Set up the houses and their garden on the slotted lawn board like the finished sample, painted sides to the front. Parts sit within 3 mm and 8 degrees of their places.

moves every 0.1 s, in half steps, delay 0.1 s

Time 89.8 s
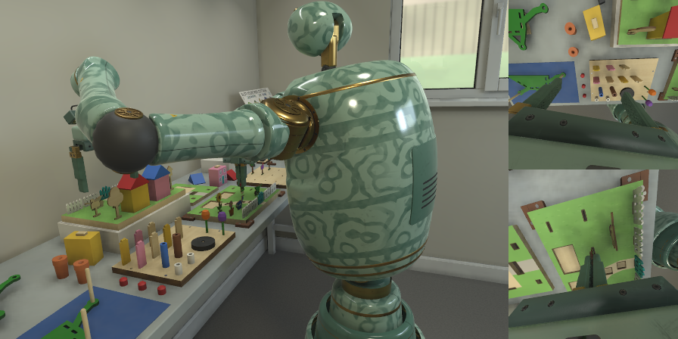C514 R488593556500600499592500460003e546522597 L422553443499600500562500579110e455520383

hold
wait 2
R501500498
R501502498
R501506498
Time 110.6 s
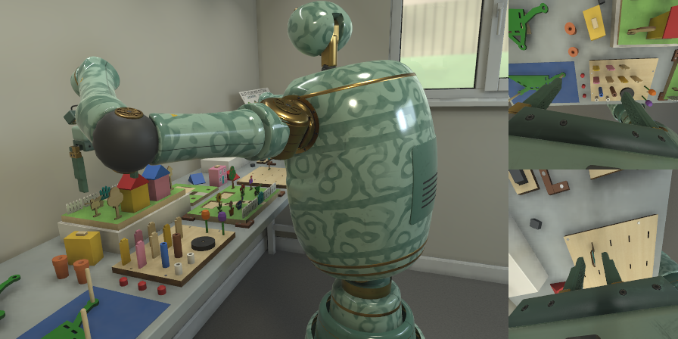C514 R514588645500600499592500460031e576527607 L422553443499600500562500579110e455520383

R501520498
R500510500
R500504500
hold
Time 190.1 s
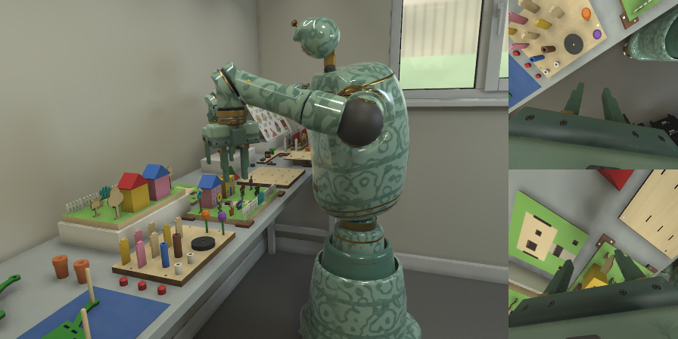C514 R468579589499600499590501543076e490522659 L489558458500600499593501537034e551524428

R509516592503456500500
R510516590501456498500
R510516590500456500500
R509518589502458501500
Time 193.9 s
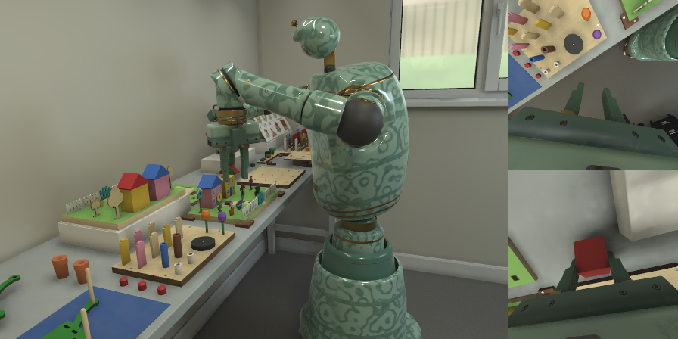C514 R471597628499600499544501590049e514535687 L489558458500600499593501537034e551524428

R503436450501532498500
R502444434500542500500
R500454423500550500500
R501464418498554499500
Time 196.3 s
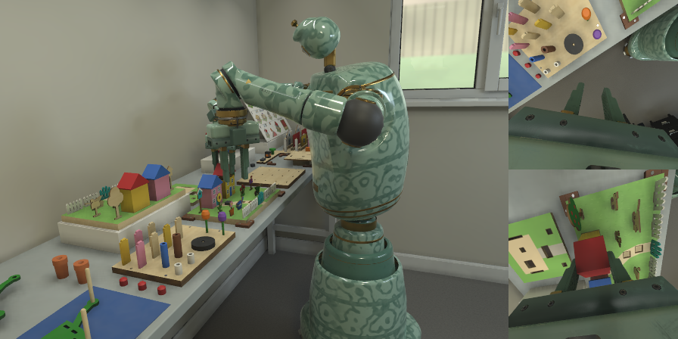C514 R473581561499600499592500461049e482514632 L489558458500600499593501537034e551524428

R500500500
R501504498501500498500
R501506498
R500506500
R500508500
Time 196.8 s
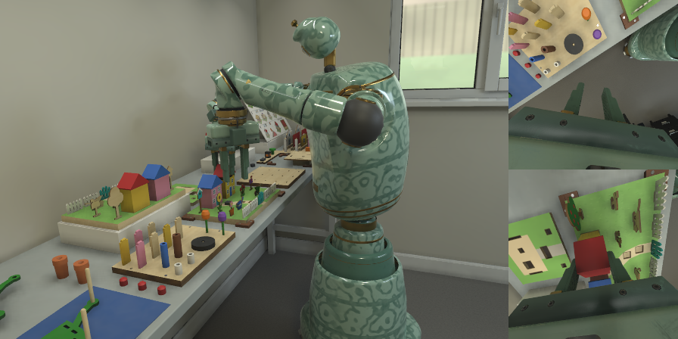C514 R473583560500600500592500460049e482515631 L489558458500600499593501537034e551524428

R500508500
R503508500
R503508500
R502506501
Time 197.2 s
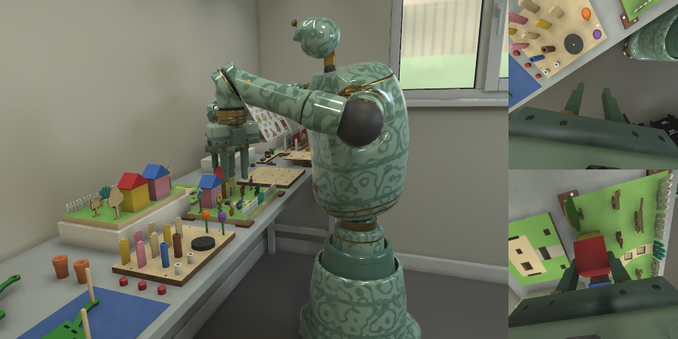C514 R473585560500600500592500461049e482516631 L489558458500600499593501537034e551524428

hold
hold
R500498500
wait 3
R502500501500500500517
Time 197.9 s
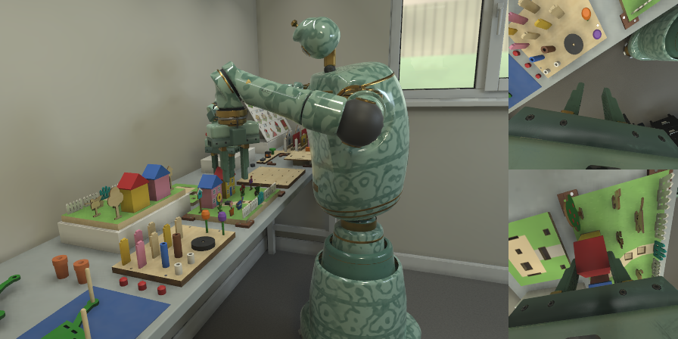C514 R473585560500600500592500461049e482516631 L489558458500600499593501537034e551524428

hold
hold
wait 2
R503490500
R503478500
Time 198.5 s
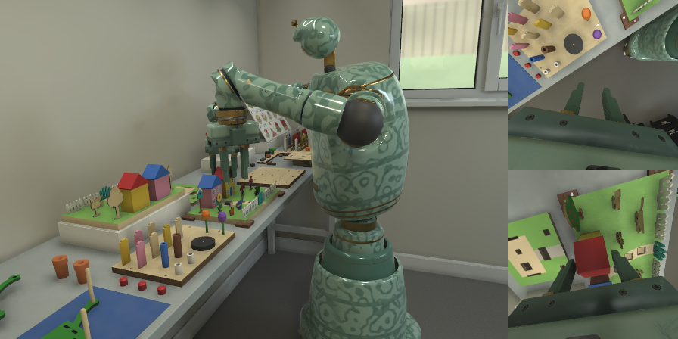C514 R473585560500600500592500461066e482516631 L489558458500600499593501537034e551524428

R502458501500502500500
R500438503
R505438514500508500500
R508454529500516500500
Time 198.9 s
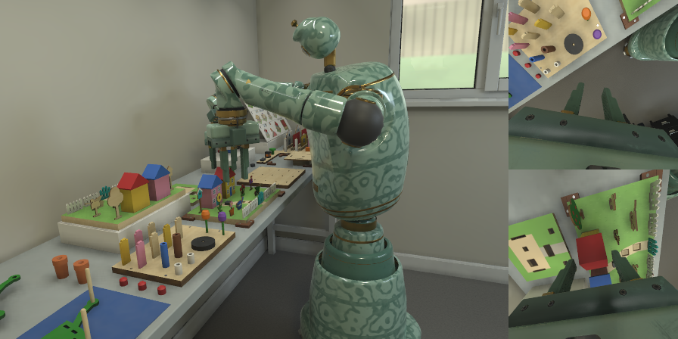C514 R473576561500600500592500460066e483511632 L489558458500600499593501537034e551524428

R511474553500528500500
R515490574500540500500
R519498584500548500500
R520498590500550500500
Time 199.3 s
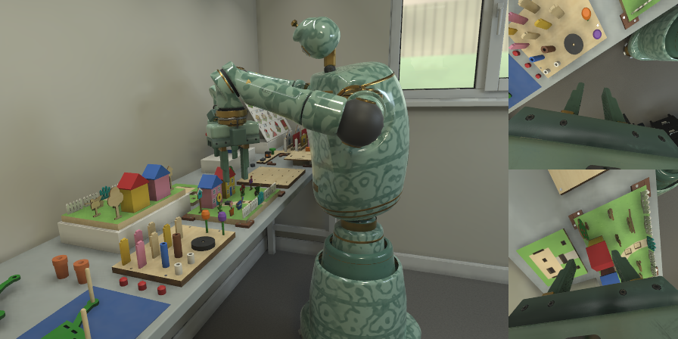C514 R475570571500600500582500442066e486504642 L489558458500600499593500537034e551524428

R521500593500550500500
R519500594501552498500
R521500593501552498500
R521500593500552500500
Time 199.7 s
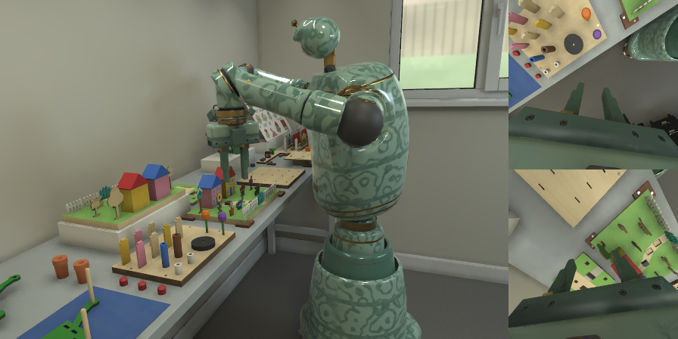C514 R479570590499600499555500417066e494501660 L489558458500600499593501537034e551524428

R521500593500552500500
R521500593501552498500
R519502592501552498500
R521502593500552500500
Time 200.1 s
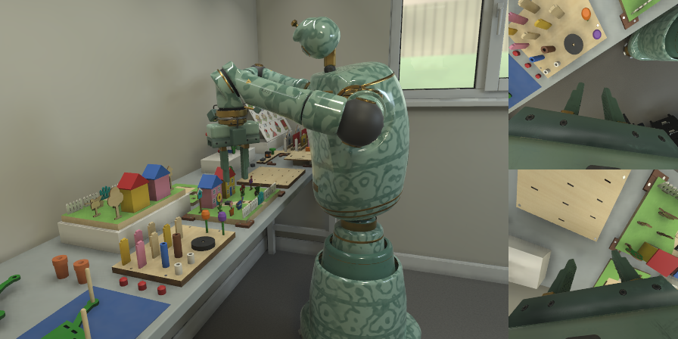C514 R483570608499600499524499403066e507503678 L489558458500600499593501537034e551524428

R521500593500552500500
R521500593501552498500
R518500593501552498500
R519500592503550500500
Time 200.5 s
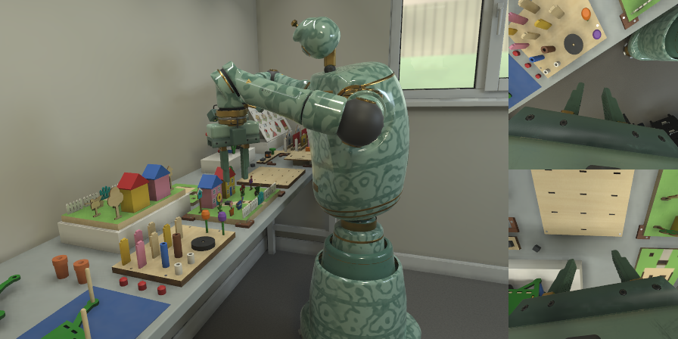C514 R487570629500600499481499402066e525510692 L489558458500600499593501537034e551524428

R521500593503550500500
R519502594503552500500
R519502594500552500500
R519500594500552500500
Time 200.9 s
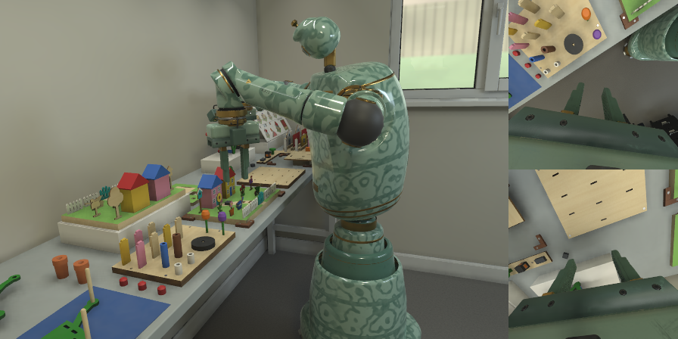C514 R491570646499600499451499413066e542524700 L489558458500600499593501537034e551524428

R519502592501550498500
R518504586503548500500
R515516571503538500500
R510530550503526500500
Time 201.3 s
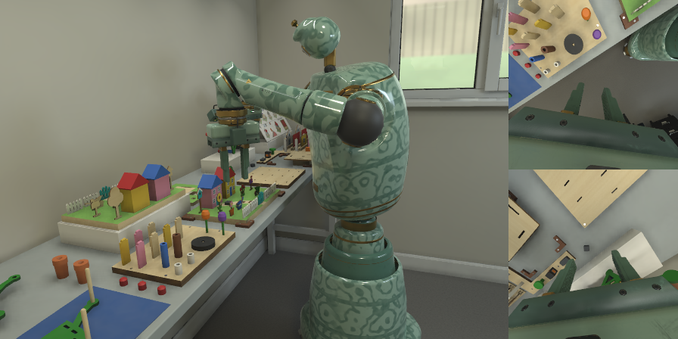C514 R495571668499600499420498441066e557536701 L489558458500600499593501537034e551524428

R505550526501514498500
R502566511
R500564503
R500552500e508502499
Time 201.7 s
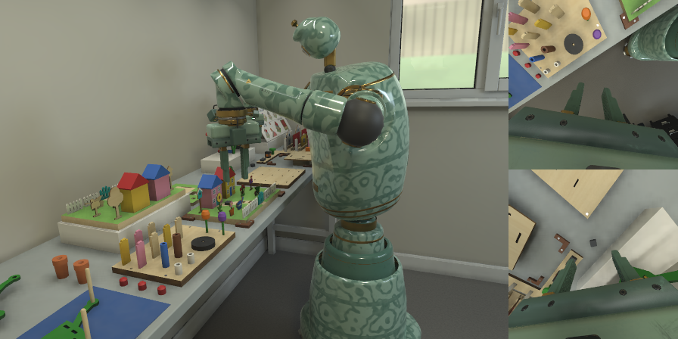C514 R496581674500600499413499451066e562541700 L489558458500600499593501537034e551524428

R500538500e509494502
R502526501e504494501
R502516501
R500508500
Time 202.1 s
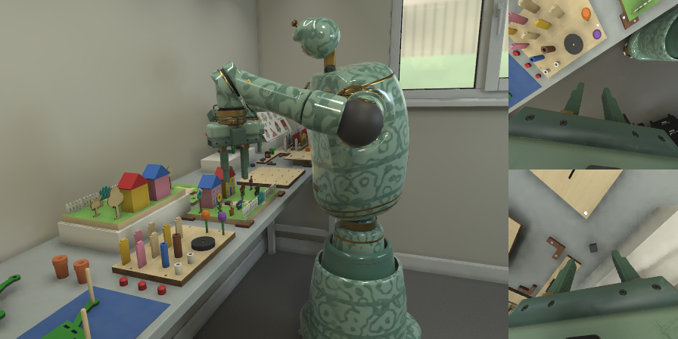C514 R496590675500600500413500451066e564540700 L489558458500600499593501537034e551524428

hold
hold
R500510500500502500464
R499522502
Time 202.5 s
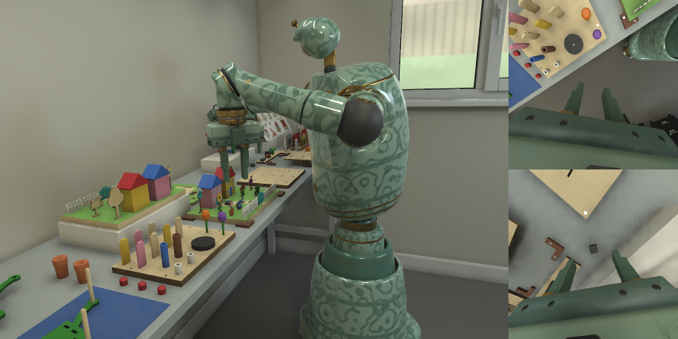C514 R496591675500600500413499451066e564540700 L489558458500600499593501537034e551524428

R499532502e499490502
R500538500e498482503
R500538500e495482504
R502536501e496488502
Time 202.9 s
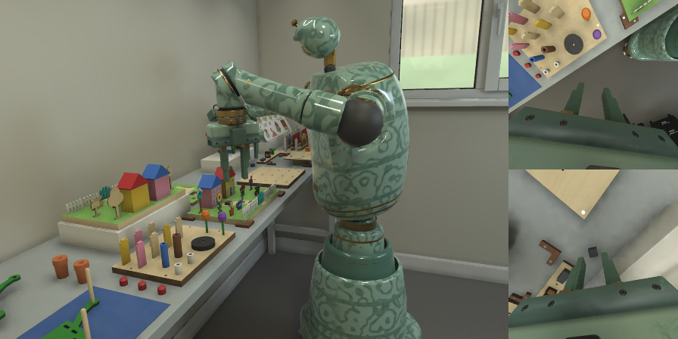C514 R496598675500600500412500452030e563538701 L489558458500600499593501537034e552523428

R500528500e496490502
R500518500e496490502
R502510501e494490501
R500504500
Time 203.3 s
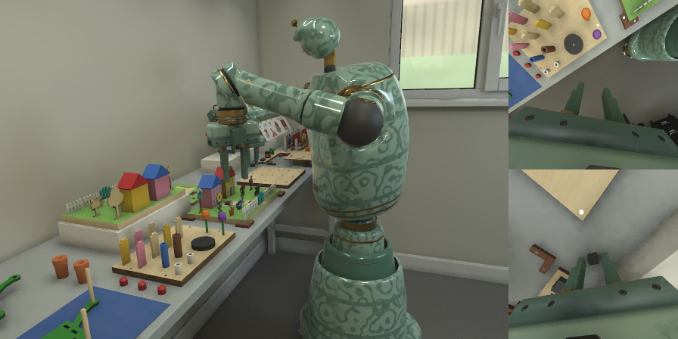C514 R496604675500600500412500452030e562536701 L489558458500600499593501537034e551524428

hold
hold
hold
R503500500500500500478
hold
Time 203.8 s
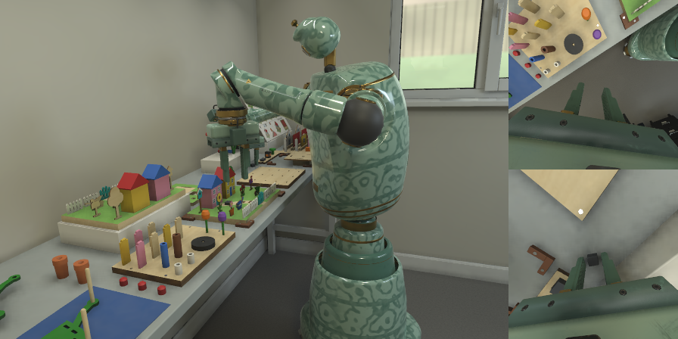C514 R496605675500600500412499452030e562535701 L489558458500600499593501537034e551524428

hold
R500498500
R500492500
R500480500
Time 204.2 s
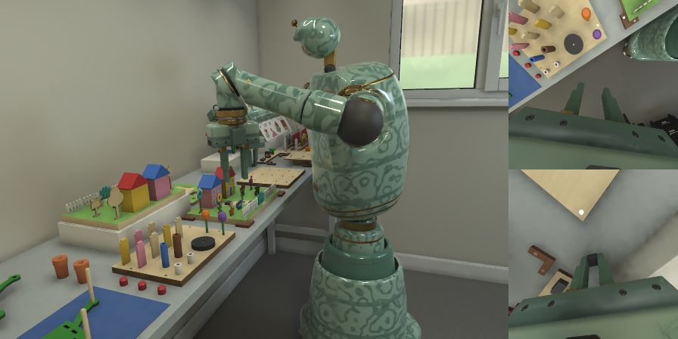C514 R496605675500600500412499452017e562535701 L489558458500600499593501537034e551523428

R500458500
R500430500
R503410500
R503398500e497494500
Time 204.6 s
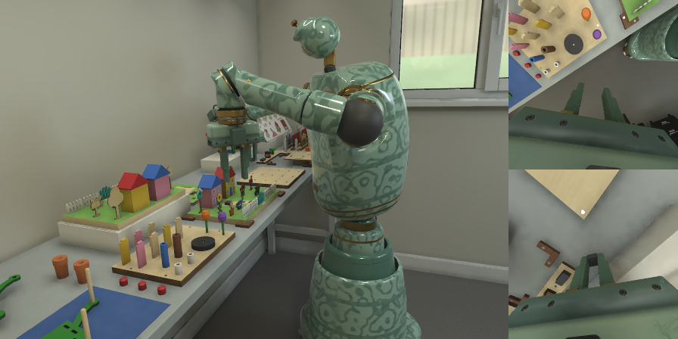C514 R496596675499600500412499452017e563534701 L489558458500600499593501537034e551523428

R501402498501498498500
R498416493501494498500
R496434479500482500500
R493450462500468500500
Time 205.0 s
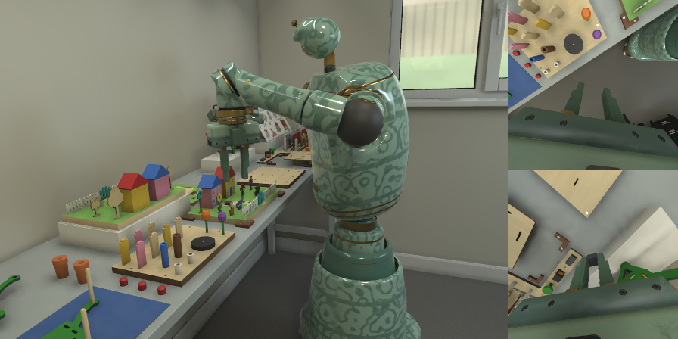C514 R496576674499600500413499450017e562532702 L489558458500600499593501537034e551524428

R492464444500456500500
R490476433501446498500
R489484427501440498500
R489490424500438500500
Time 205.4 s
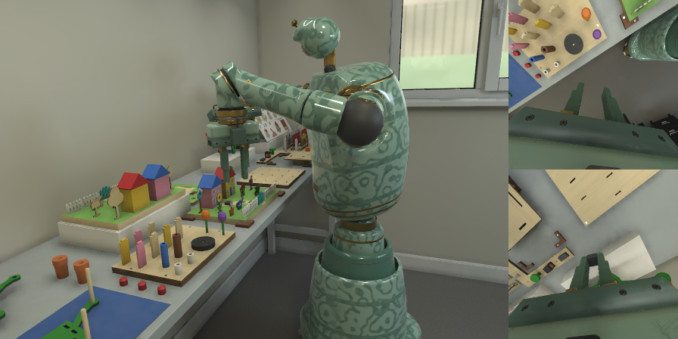C514 R494568663499600500432500426017e554528702 L489558458500600499593501537034e551524428

R489496422497438500500
R490500423498436499500
R490502423500436500500
R490504423499438502500e431472479
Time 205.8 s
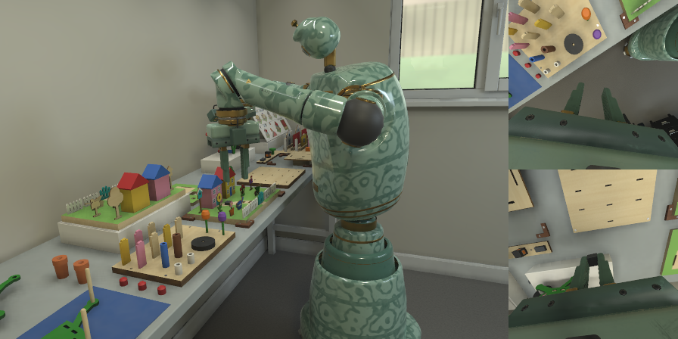C514 R492567647500600500473500404017e540523699 L489558458500600499593501537034e551524428

R490504423499438502500e432468474
R492506424500438500500e431476469
R492508424500438500500
R492508424500438500500
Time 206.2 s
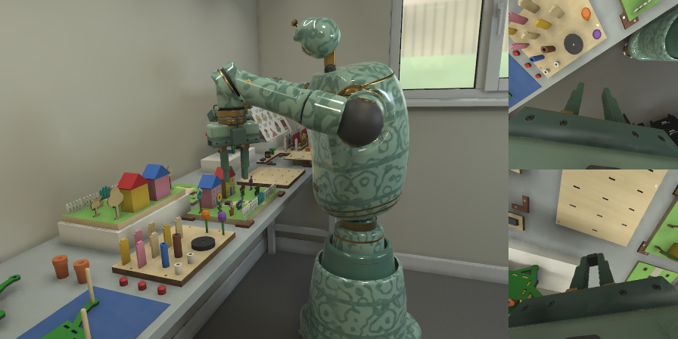C514 R490568630500600500520500402017e525517693 L489558458500600499593501537034e551524428

R495508424500438500500
R495508424497438500500
R493510422497438500500
R493510422500438500500
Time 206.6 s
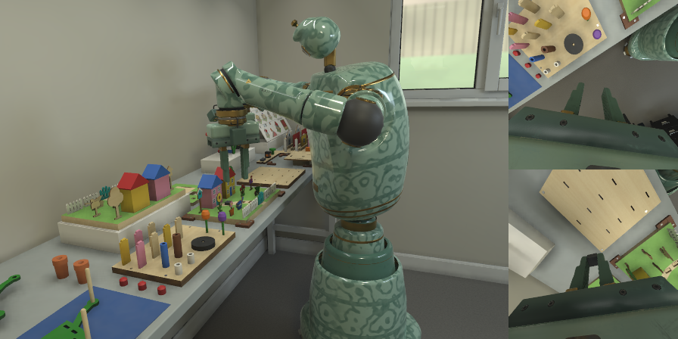C514 R489570614500600500562500422017e509516683 L489558458500600499593501537034e551524428

R496508422500436500500
R497508423499438502500
R496508425499438502500
R496508425500438500500
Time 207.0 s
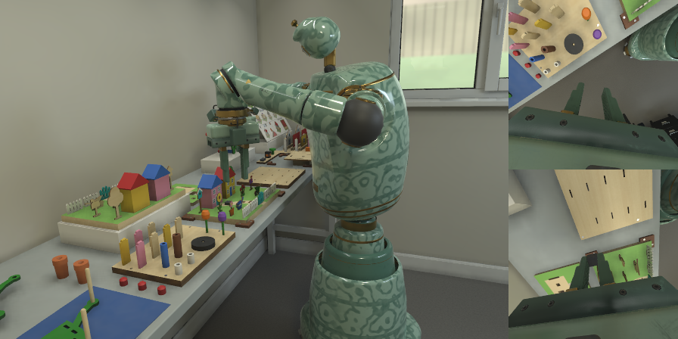C514 R488572597500600500591500458017e496517669 L489558458500600499593501537034e551524428

R496508422500438500500
R499510422499438502500
R500510423499436502500
R499508424499436502500
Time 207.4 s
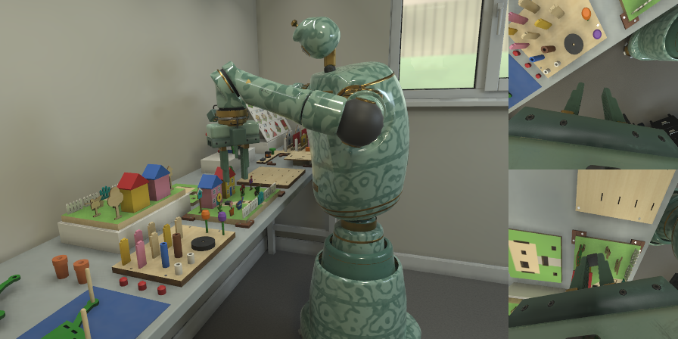C514 R487574580500600500600500504017e487520653 L489558458500600499593501537034e551524428

R497510423499438502500
R499512424499438502500
R500516423500438500500e489540422
R500520423499440502500e493544422
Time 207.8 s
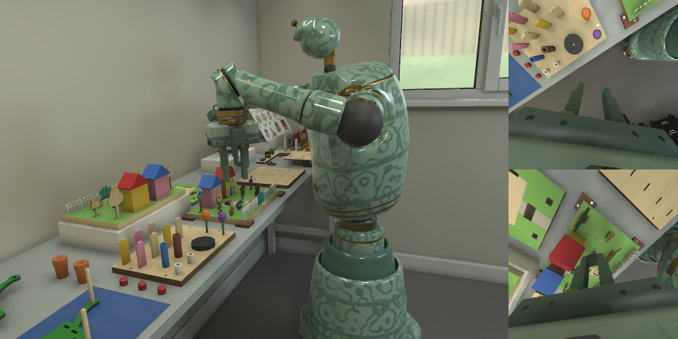C514 R487577564500600499587500549017e482526636 L489558458500600499593501537034e551524428

R502528427500442503500e499548427
R501538431500444503500
R501546441499450502500
R501554456499462502500
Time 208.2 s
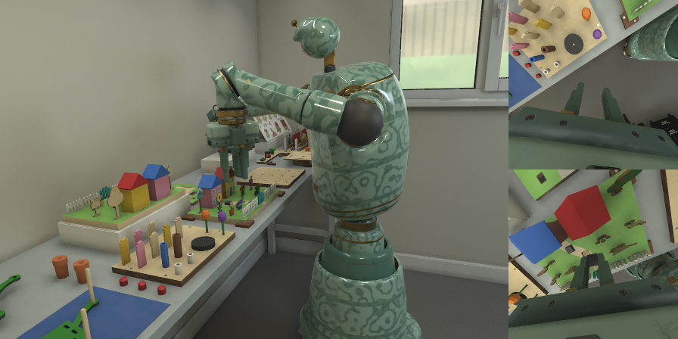C514 R487583548500600500558500582017e482536619 L489558458500600499593501537034e551523428

R499554472499476502500
R498548486499488502500
R498538496
R500528500
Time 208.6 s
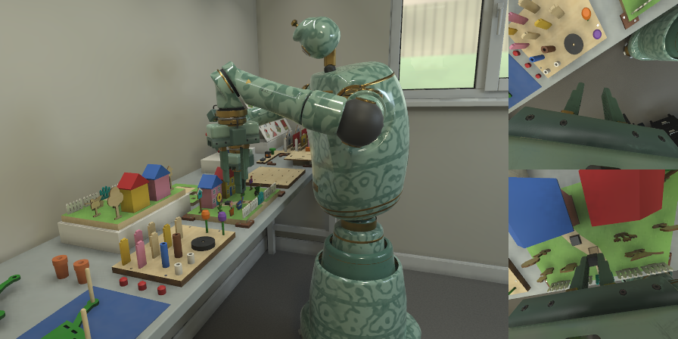C514 R487594540500600499540501592017e485547613 L489558458500600499593501537034e551523428

R502518501
R500508503
hold
R502500501
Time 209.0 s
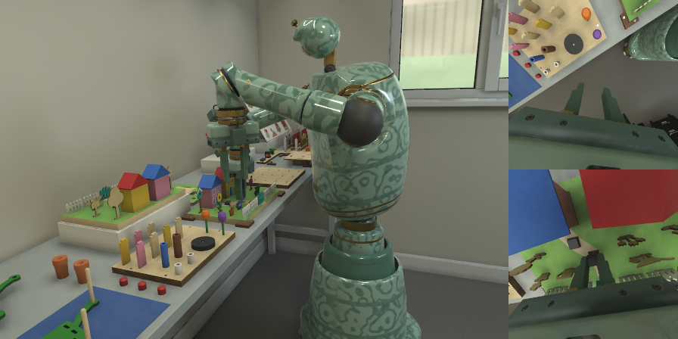C514 R487598540499600499540501592017e486550613 L489558458500600499593501537034e551523428

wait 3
R500500500
R500504503
R500506503501500498500
R500508503
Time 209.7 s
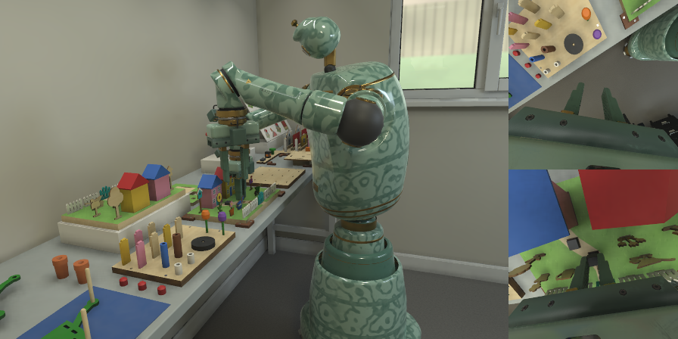C514 R487599541499600499540501592017e486550613 L489558458500600499593501537034e551523428

R500510500
R500510500
R502506501
hold
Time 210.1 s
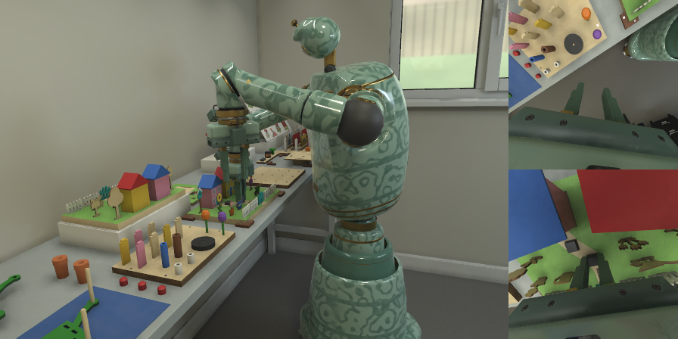C514 R487601541500600499540500592017e486551613 L489558458500600499593501537034e551523428

hold
R500500500
hold
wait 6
R500500500500500500527
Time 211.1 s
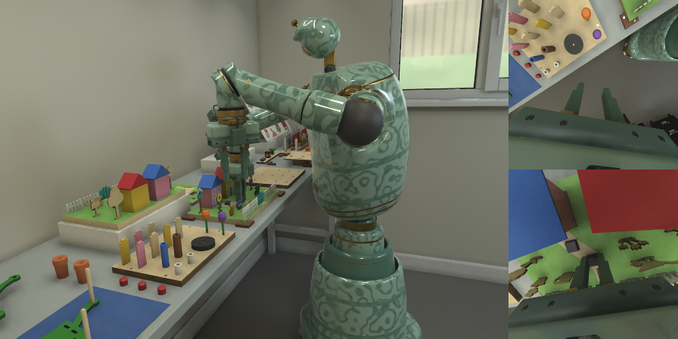C514 R487601541500600499540500592017e486551613 L489558458500600499593501537034e551523428

hold
hold
hold
R502496501
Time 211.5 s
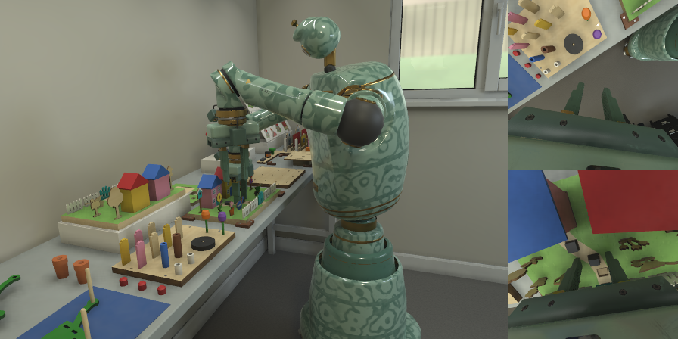C514 R487601541500600500540500592044e486551613 L489558458500600499593501537034e551523428

R502486501
R502472504
R502446511
R500426523
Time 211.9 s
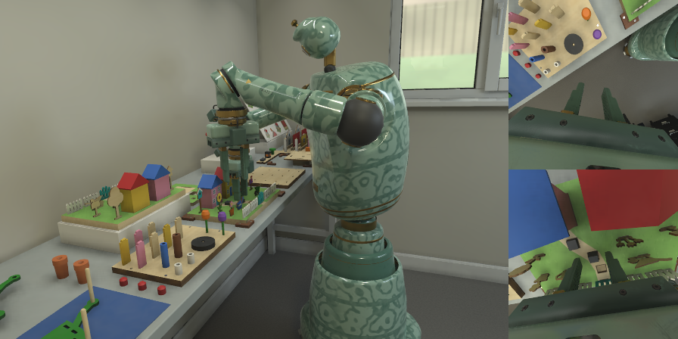C514 R487597541500600499540500592044e485549613 L489558458500600499593501537034e551523428

R502418541
R503420560
R501430578500502500500e492448574
R502442594e500458590
